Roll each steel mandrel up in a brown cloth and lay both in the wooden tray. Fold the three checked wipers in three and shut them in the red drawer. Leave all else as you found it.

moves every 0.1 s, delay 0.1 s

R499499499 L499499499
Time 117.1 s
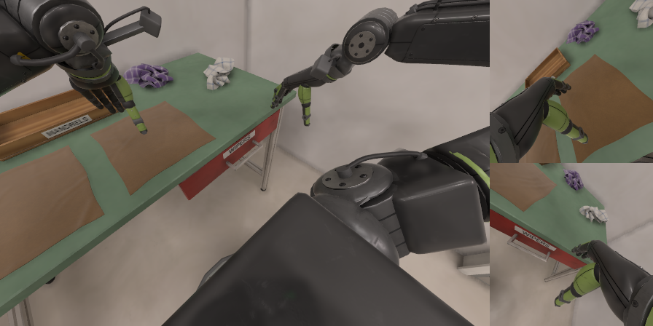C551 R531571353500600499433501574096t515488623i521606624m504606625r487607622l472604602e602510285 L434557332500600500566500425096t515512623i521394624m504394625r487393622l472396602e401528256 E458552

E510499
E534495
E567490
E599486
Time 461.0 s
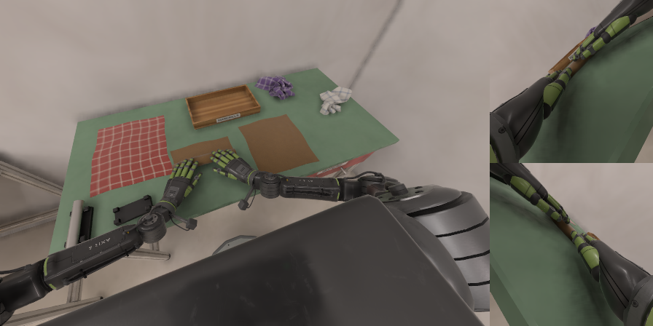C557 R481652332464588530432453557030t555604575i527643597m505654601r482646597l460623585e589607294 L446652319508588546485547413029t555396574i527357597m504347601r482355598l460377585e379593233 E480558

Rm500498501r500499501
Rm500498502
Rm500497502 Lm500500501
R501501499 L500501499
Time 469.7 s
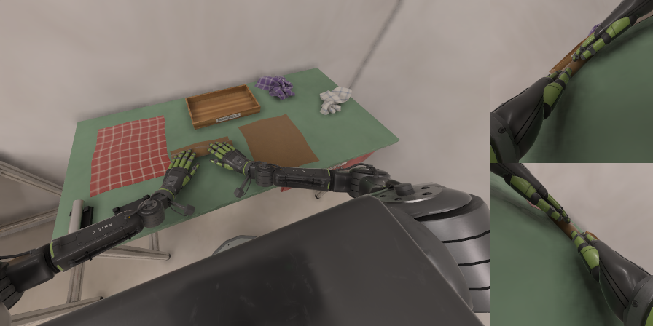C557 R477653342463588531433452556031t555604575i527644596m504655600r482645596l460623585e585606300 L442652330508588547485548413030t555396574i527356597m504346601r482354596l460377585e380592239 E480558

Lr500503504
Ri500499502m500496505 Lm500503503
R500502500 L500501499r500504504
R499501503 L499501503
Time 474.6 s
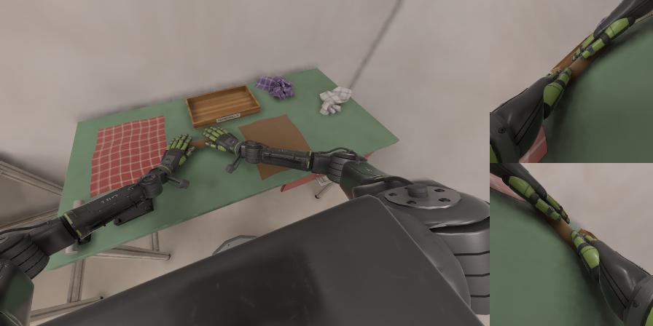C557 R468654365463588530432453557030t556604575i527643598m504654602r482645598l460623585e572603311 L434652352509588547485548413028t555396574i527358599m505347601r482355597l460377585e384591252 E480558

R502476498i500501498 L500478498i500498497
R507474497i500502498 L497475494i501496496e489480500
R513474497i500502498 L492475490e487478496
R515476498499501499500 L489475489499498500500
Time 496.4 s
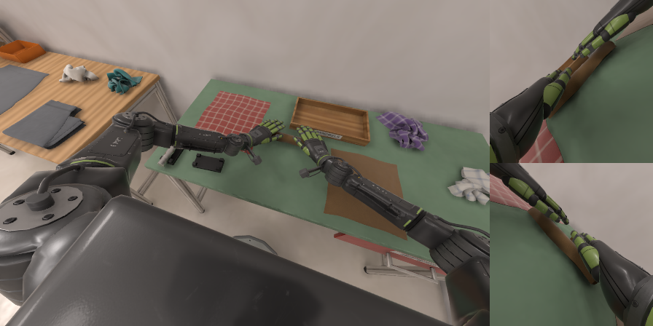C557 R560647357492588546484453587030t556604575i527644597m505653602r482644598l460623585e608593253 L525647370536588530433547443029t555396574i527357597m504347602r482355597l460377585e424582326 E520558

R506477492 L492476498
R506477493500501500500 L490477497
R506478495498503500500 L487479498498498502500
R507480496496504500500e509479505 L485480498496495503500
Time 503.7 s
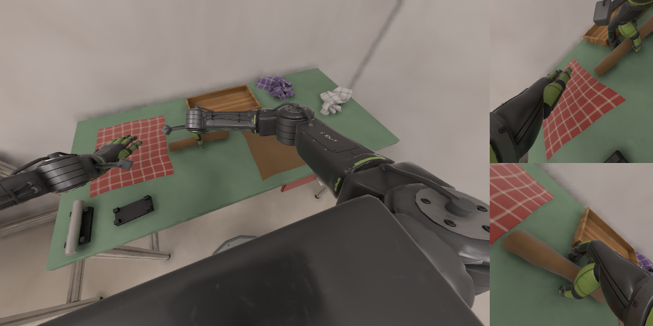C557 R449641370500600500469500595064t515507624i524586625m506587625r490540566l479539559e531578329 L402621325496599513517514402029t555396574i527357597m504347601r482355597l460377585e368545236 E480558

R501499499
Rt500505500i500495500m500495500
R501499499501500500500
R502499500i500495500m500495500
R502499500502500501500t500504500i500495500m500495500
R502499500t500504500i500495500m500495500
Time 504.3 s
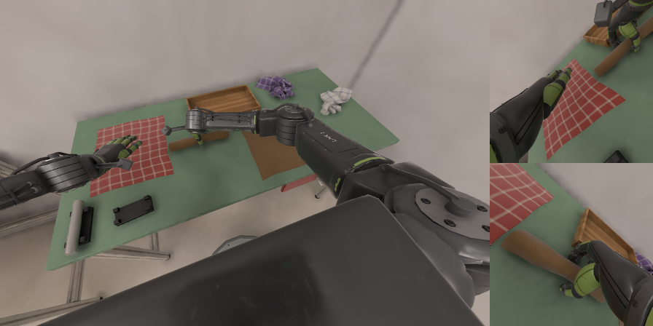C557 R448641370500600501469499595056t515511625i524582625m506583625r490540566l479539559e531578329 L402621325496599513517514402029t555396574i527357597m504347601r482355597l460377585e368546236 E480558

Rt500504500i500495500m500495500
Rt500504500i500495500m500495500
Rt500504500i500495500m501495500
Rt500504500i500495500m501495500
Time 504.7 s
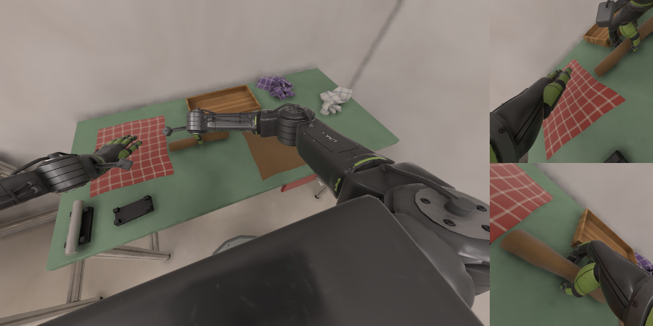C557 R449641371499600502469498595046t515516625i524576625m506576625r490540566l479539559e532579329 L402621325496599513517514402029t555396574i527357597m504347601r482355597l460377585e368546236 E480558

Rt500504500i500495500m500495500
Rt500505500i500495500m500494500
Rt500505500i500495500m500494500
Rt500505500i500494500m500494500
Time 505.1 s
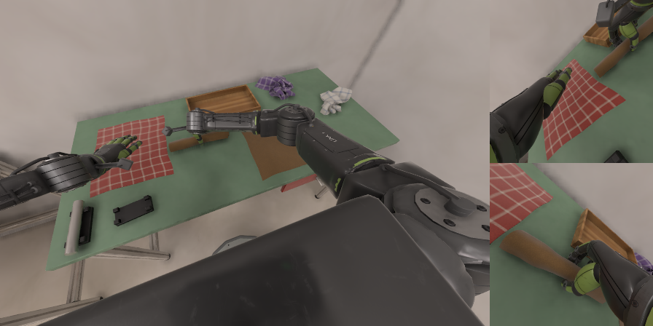C557 R449641371499600502469498595033t515521625i524569626m506569626r490540566l479539559e532579329 L402621325496599513517514402029t555396574i527357597m504347601r482355597l460377585e368546236 E480558

Rt500505500i500494500m500494500
Rt500507500i500493500m500493499
Rt500503499i499492499m500495498
Rt500511498i499493498m499493497
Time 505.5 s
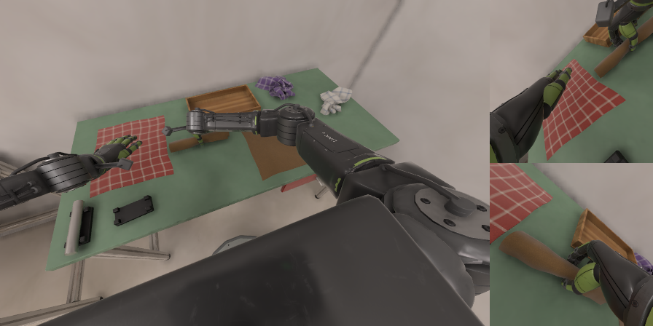C557 R449641371499600502469498595029t515522625i524566626m507567627r490540566l479539559e532579329 L402621325496599513517514402029t555396574i527357597m504347601r482355597l460377585e368545236 E480558

Rt502524494i498488496m499487495r500500498l500500498
Rt503535489i497483494m499483493r500500497
Rt504537488i497482494m499482493r500500497l501500497
Rr500500497
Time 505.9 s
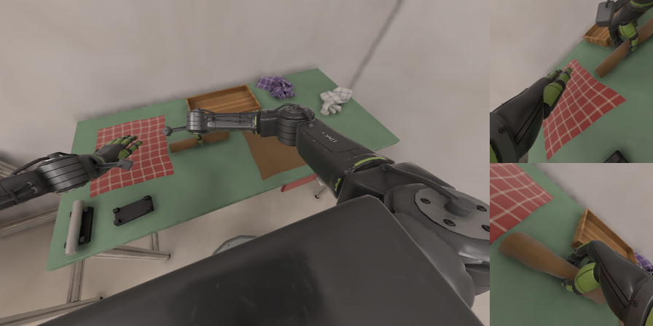C557 R449641371499600502469498595028t515522625i524564626m507565626r490540564l478540558e532579329 L402621325496599513517514402029t555396574i527357597m504347601r482355597l460377585e368546236 E480558

Rt504536487m499482492r500500497l501501498
Rr500500497l500500498
Rr500500497l500500498
Rl500500498
R502499499r500501497l500501498
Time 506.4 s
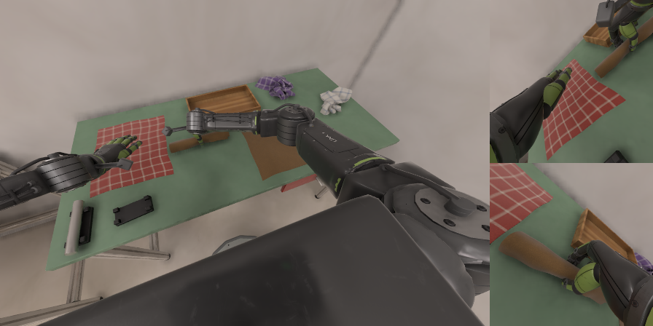C557 R449641371499600502469498595027t515523625i524564626m507565626r490540559l479540554e532579329 L402621325496599513517514402029t555396574i527357597m504347601r482355597l460377585e368546236 E480558

Rl500501498
hold
Rr500501499l500501499
hold
Rr499502499
R502498499
R502496499
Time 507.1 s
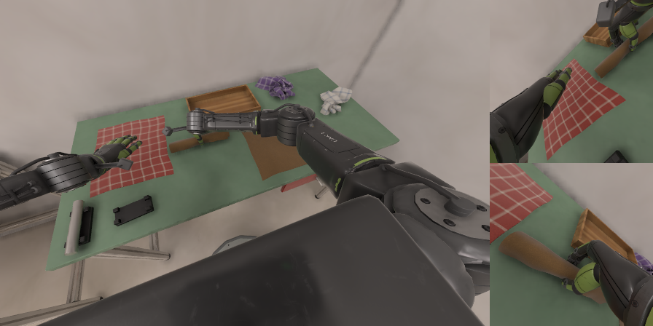C557 R449641371499600502469498595027t515523625i524564626m507565626r490542556l478542551e532579329 L402621325496599513517514402029t555396574i527357597m504347601r482355597l460377585e368546236 E480558

R501495499
R501493499
R501491499
R501490500
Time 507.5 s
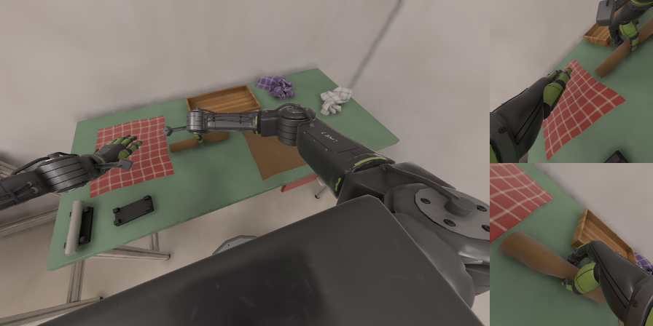C557 R449641370500600502469498595027t515522625i524564626m507565626r490543556l478542551e532579329 L402621325496599513517514402029t555396574i527357597m504347601r482355597l460377585e368545236 E480558

R500490499
R500490499e499493502
R501491499
R501491500m498481492
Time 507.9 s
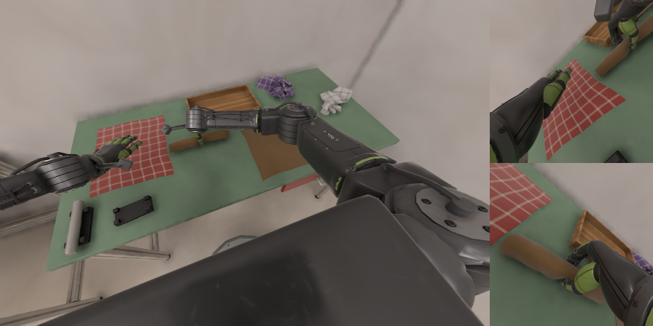C557 R449639370499600502469498595028t515522625i524564626m507565626r490543556l478542551e532577330 L402621325496599513517514402029t555396574i527357597m504347601r482355597l460377585e368545236 E480558

R501491499
R501492499
Ri497481493
Rt503537487
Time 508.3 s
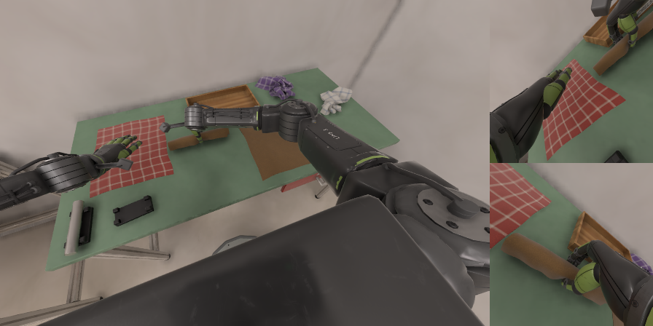C557 R449637370499600502469498595028t515522625i524565626m506565627r490543556l478542551e533576330 L402621325496599513517514402029t555396574i527357597m504347601r482355597l460377585e368545236 E480558

hold
hold
hold
hold
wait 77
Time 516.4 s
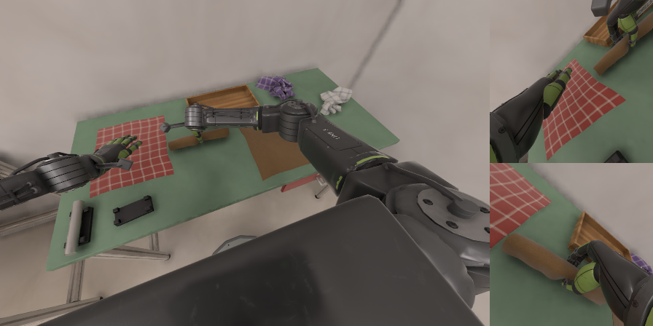C557 R449637370499600502469498595028t515522625i524565626m505565627r490543556l478542551e533576330 L402621325496599513517514402029t555396574i527357597m504347601r482355597l460377585e368545236 E480558

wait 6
R502489500
R503483501
R503480503501500501500
R504481503
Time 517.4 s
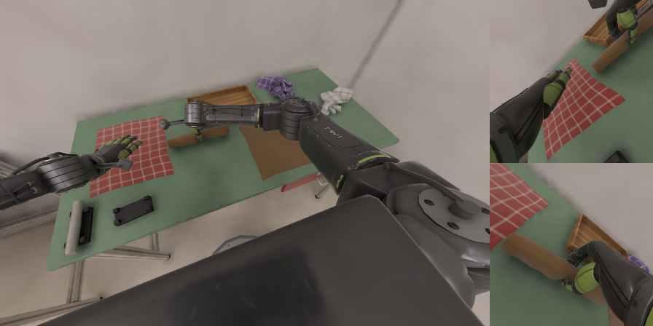C557 R449633371499600502469498595028t515522625i524564626m505565627r490543556l478542551e533575331 L402621325496599513517514402029t555396574i527357597m504347601r482355597l460377585e368545236 E480558

R505482505
R505485506
R506488507
R507489509501499500500
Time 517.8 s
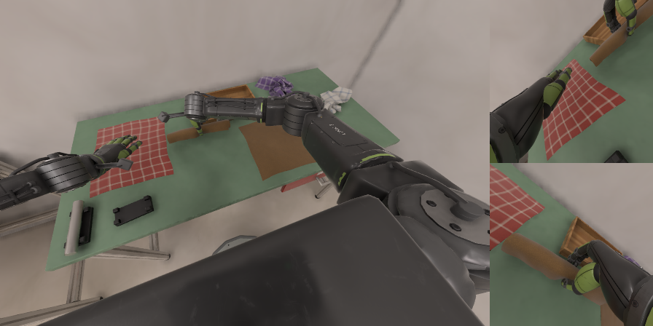C557 R451628374499600503469497595028t515522625i524564626m505565627r490543556l478542551e535572332 L402621325496599513517514402029t555396574i527357597m504347601r482355597l460377585e368545236 E480558

R509490512
R511491514501499501500
R512491516
R513492518501499500500e505494502
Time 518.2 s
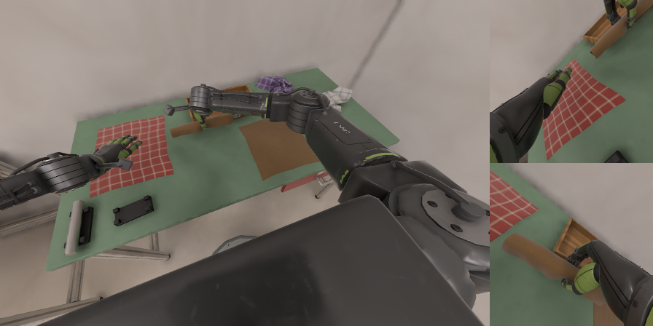C557 R454626379498600504468496595028t515522625i524565626m505565627r490543556l478542551e538571333 L402621325496599513517514402029t555396574i527357597m504347601r482355597l460377585e368545236 E480558

R513492520502499500500e505493502
R514493520e504495502 L501499499
R514494520501499501500e504496502
R514494520
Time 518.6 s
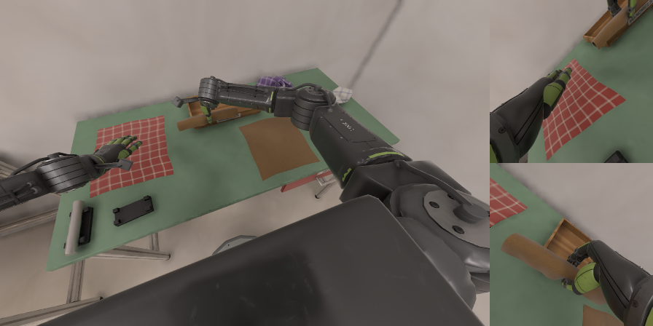C557 R459624389498600506467494594028t515522625i524564626m505565627r490543556l478542551e541569333 L402621325496599513517514402029t555396574i527357597m504347601r482355597l460377585e368545236 E480558

R513495519
R512496519501500500500
R512496520502499500500
R512496520502499501500
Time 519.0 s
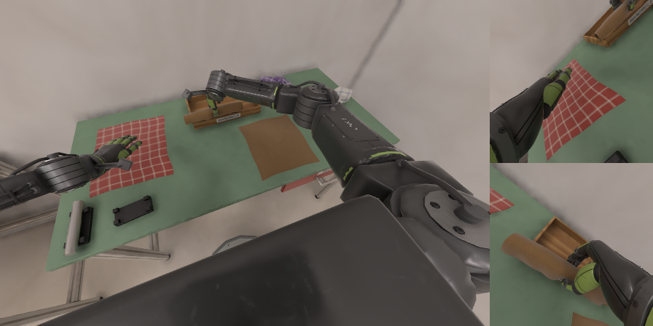C557 R464624398498600507466493594028t515522625i524564626m505565627r490543556l478542551e542568334 L402621325496599513517514402029t555396574i527357597m504347601r482355597l460377585e368545236 E480558

R513497520
R512498520
R511498519501500500500
R510498517502500501500
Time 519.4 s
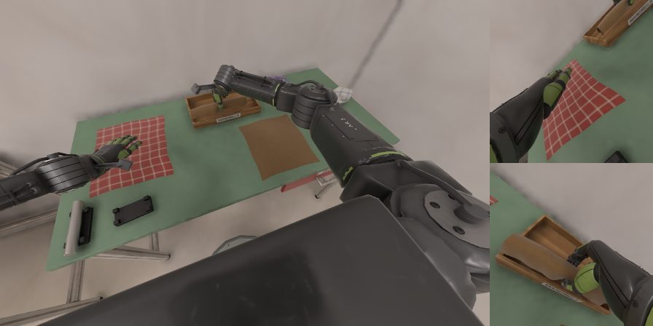C557 R469625407497600508465492593028t515522625i524564626m505565627r490543556l478542551e541568334 L402621325496599513517514402029t555396574i527357597m504347601r482355597l460377585e367545236 E480558

R510499516
R509499514
R507500512501500500500
R506502510
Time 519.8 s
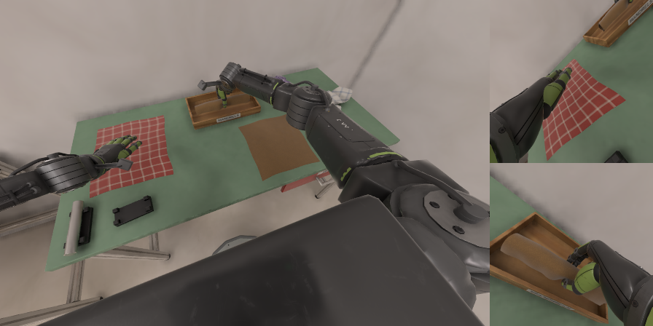C557 R473626415496600509465490593028t515522625i524564626m505565627r490543556l478542551e538568333 L402621325496599513517514402029t555396574i527357597m504347601r482355597l460377585e367545235 E480558

R504506507
R504510505
R502512502
R502511500501500500500
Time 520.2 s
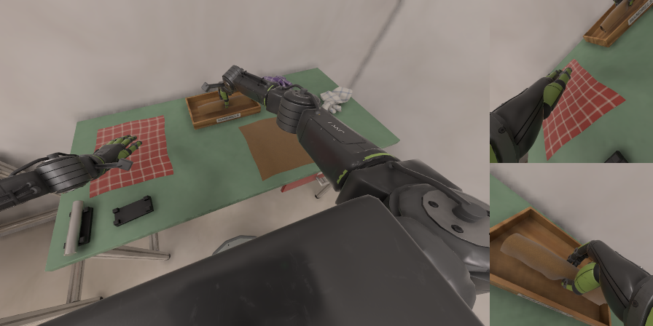C557 R474630418497600509465490593028t515522625i524564626m505565627r490543556l478542551e531570332 L402621325496599513517514402029t555396574i527357597m504347601r482355597l460377585e368545235 E480558

R501509499
R502507498
R501502496
R502498497
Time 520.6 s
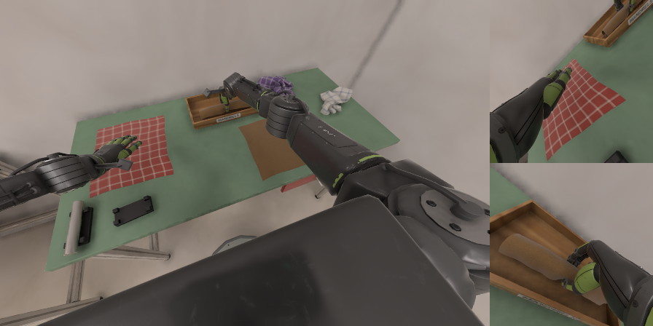C557 R474637419497599510465490593028t515522625i524564626m505565627r490543556l478542551e525572329 L402621325496599513517514402029t555396574i527356597m504347601r482355597l460377585e368545235 E480558

hold
hold
hold
hold
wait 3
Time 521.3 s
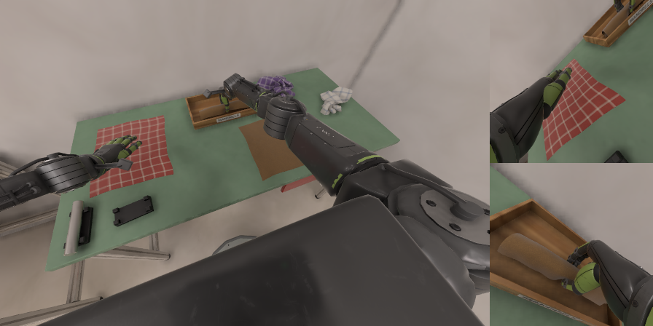C557 R474637419497599510465489593028t515522625i524564626m505565627r490543556l478542551e523572328 L402621325496599513517514402029t555396574i527357597m504347601r482355597l460377585e368545235 E480558

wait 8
R502496496
R502497495499500500500
R503498495
R502497495499500500500
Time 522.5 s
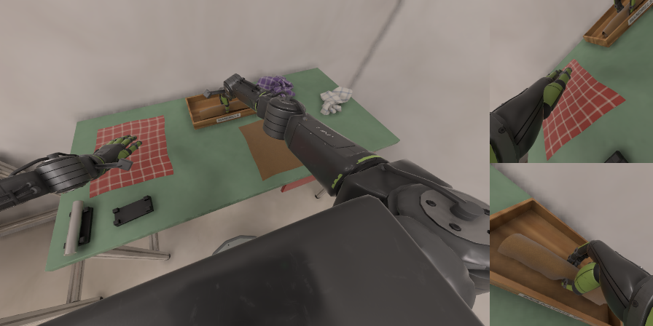C557 R474638419497600509465490593028t515522625i524564626m505565627r490543556l478542551e523572328 L402621325496599513517514402029t555396574i527357597m504347601r482355597l460377585e368545235 E480558

R503498494
R502498494499500500500
R503498495
R502497495
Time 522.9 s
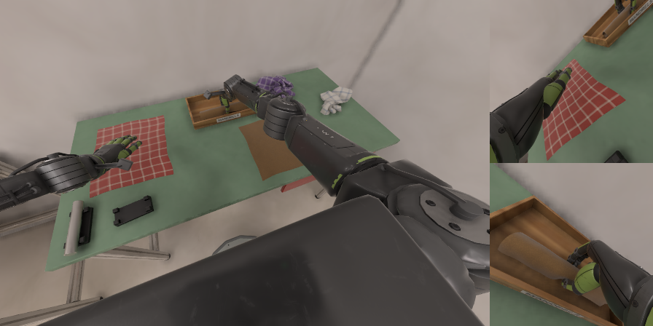C557 R474639418497600508465492593028t515522625i524564626m505565627r490543556l478542551e523573328 L402621325496599513517514402029t555396574i527357597m504347601r482355597l460377585e367545235 E480558

hold
hold
hold
Ri498482494
R502499497t503532490i498485495m500485493r500500501
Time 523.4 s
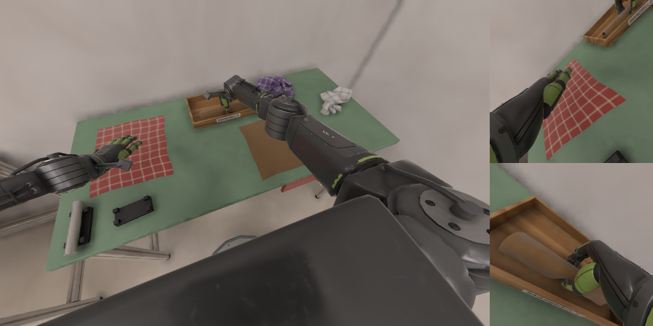C557 R474639418497600508465492593028t515522625i524564626m505565627r490543556l478542551e524573329 L402621325496599513517514402029t555396574i527357597m504347601r482355597l460377585e368545236 E480558

Rt501514496i499499498m501499497r500500503l500499501
Rt500495499i500513499m501513498r500498508l500499504
Rt500489499i500517499m500516499r500498508l501498507
Rt500486500i500516500m500516500
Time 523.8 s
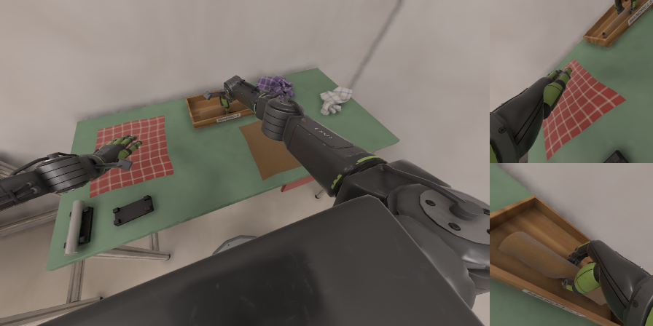C557 R474639418497600508465492593031t515523624i524569625m506569625r490542560l478541553e522573328 L402621325496599513517514402029t555396574i527357597m504347601r482355597l460377585e368546236 E480558

Rt500492500i500507500m500507500r500499503
Rt500498500i500501500m500501500l500500502
hold
hold
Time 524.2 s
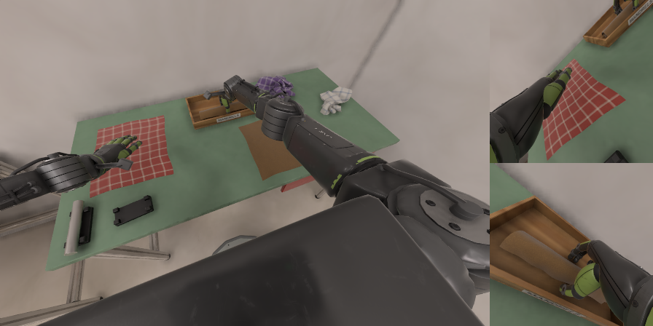C557 R474639418497600508465492593057t515511624i524583625m506583625r490540566l479539559e522573328 L402621325496599513517514402029t555396574i527357597m504347601r482355597l460377585e368546236 E480558

R502498497
hold
hold
hold
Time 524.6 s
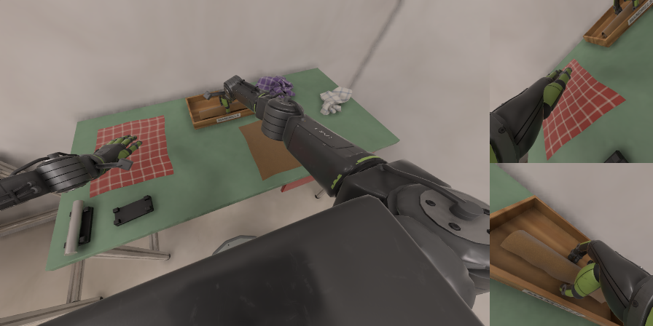C557 R474639418497600508465492593056t515511624i524582625m506582625r490540566l478539560e522573328 L402621325496599513517514402029t555396574i527357597m504347601r482355597l460377585e368546236 E480558

hold
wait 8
R502497498
R502493498
R502489497
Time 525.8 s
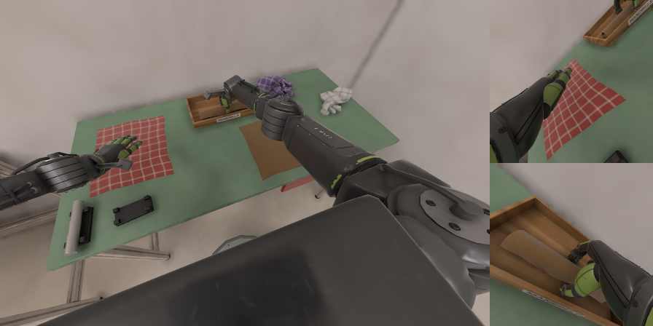C557 R474639418497600508465492593056t515511624i524582625m506582625r490540566l478539560e521572328 L402621325496599513517514402029t555396574i527357597m504347601r482355597l460377585e368546236 E480558

R503487497
R502486498
R502485498
R502484497
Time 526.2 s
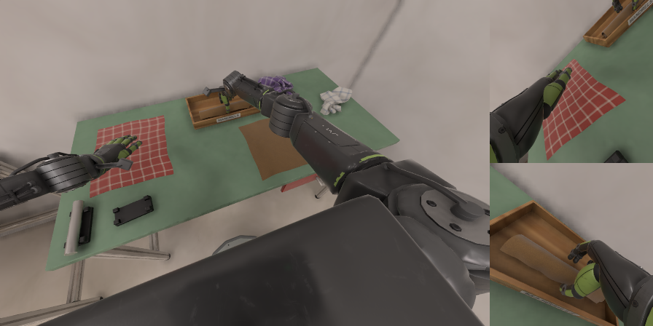C557 R474634418497600508465492593056t515511624i524582625m506582625r490540566l478539560e527571330 L402621325496599513517514402029t555396574i527357597m504347601r482355597l460377585e367546236 E480558

R503484496
R504484496501499500500e514492505
R506485496
R506486495501500501500
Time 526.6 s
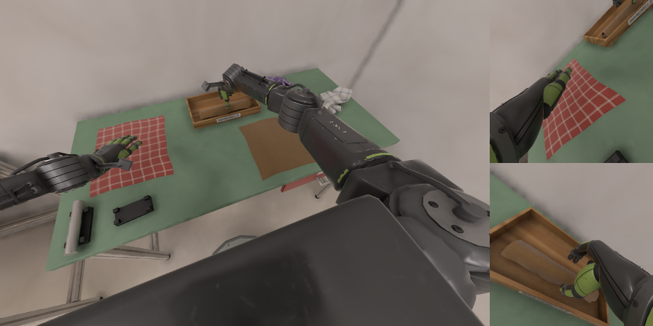C557 R475628418497600509465491593056t515511624i524582625m506582625r490540566l478539560e534569333 L402621325496599513517514402029t555396574i527357597m504347601r482355597l460377585e368546236 E480558

R506488495
R505490495
R503493497
R502497498
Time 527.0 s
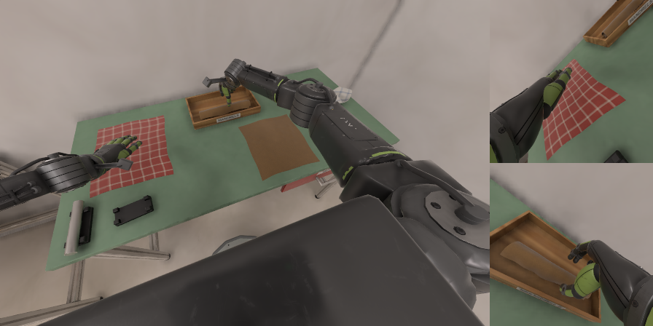C557 R476624417497599510465490593056t515511624i524582625m506582625r490540566l478539560e540567334 L402621325496599513517514402029t555396574i527357597m504347601r482355597l460377585e367546236 E480558

hold
hold
E502500
E516500
E543500
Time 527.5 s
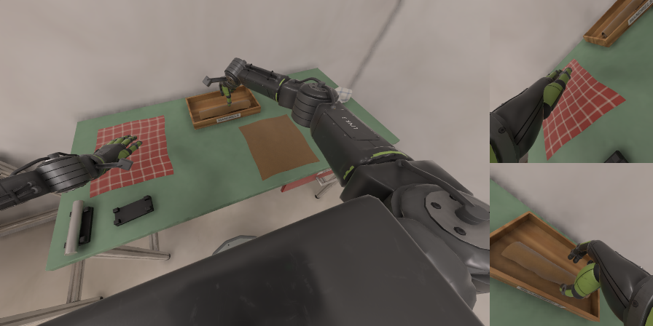C557 R477623416497600509465490593056t515511624i524582625m506582625r490540566l478539560e541567334 L402621325496599513517514402029t555396574i527357597m504347601r482355597l460377585e367546236 E480558

E577500
E608500
R501499499501500500500 E630500
E640500
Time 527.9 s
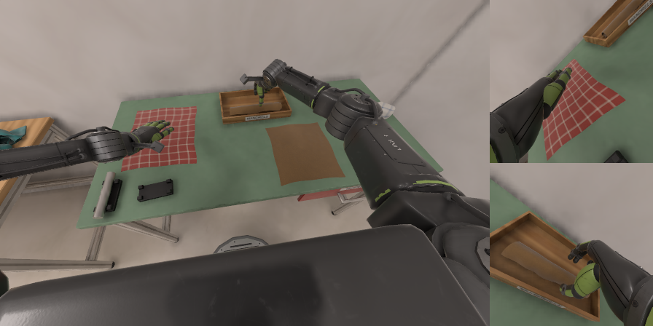C557 R514623417499600510485490598056t515511624i524582625m506582625r490540566l478539560e560567323 L423621343499599514497514401029t555396574i527357597m504347601r482355597l460377585e370546263 E492558

E636500
E619500
E590500
E554500
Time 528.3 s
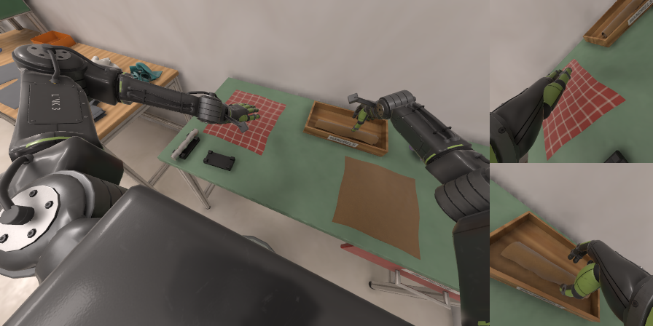C557 R621623370505599509547489588056t515511624i524582625m506582625r490540566l478539560e601567267 L504621366507599512437514423029t555396574i527357597m504347601r482355597l460377585e414546334 E529558

hold
hold
hold
hold
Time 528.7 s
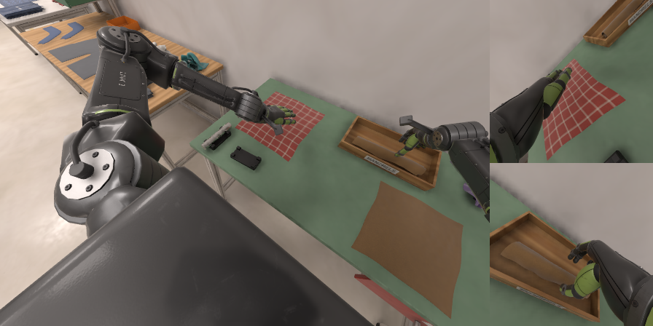C557 R644623344507599508563489577056t515511624i524582625m506582625r490540566l478539560e605567247 L528621363509599510424514436029t555396574i527357597m504347601r482355597l460377585e433546348 E540558

R499498498
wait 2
Lt510508504i499505506m500502503r500501502
Lt523532521i499514515m501513512r501522517l500508507
Lt514562538i498528523m502529520r504574519l505540519
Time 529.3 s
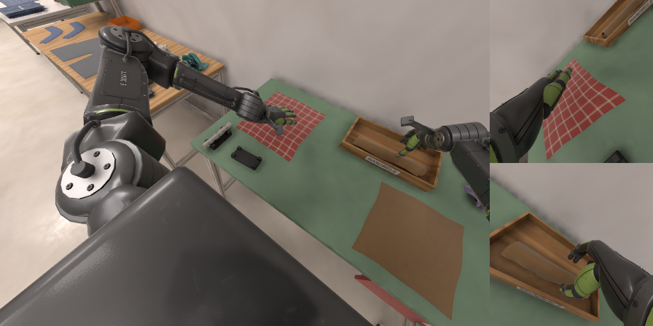C557 R644623344507599508563489577056t515511624i524582625m506582625r490540566l478539560e606567247 L528621363509599510424514436030t556396575i527357597m504347602r482355597l460377585e434546348 E540558

Lt479584545i498529520m502534518r507598483l515574502
Lt441584529i498518511m501531511r506573453l517570469
Lt450550512i499510505m500519504r503528456l504539459
Lt473528498r501504481l506509475
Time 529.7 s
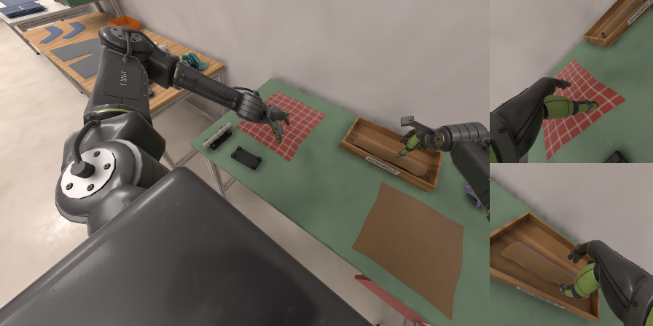C557 R644623344507599508563489577056t515511624i524582625m506582625r490540566l478539560e605567247 L528621363509599510424514436083t548485625i524389622m506385624r489456589l472453589e434546348 E540558

Lt488511497r501501493l504500494
R499499497 L499499499t493496499i500508501m500507500r500500495l502500496
R496497492500498500500 L494498500500504501500t495486500i500516501m500512500
R493495486499495500500 L487497502500507501500t498486501i500515501m500512500e483502494
